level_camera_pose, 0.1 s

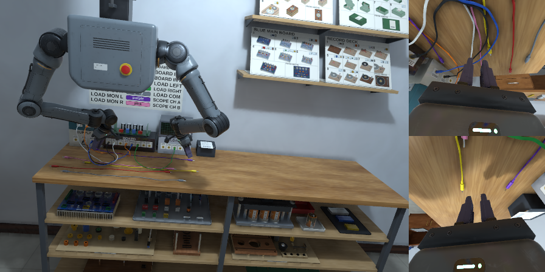R -13 656 1583, 39 91 15, -37 0 93, 20. L -529 654 1546, -39 91 16, -39 0 -92, 20. Base. Camera 1549, 4 32 95, 99 -11 0
R497664646539591515463500593020 L368663636461591516461500408020 B500500500

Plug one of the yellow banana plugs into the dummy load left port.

R500664641542590509478500597020 L362664631459591511473500404020
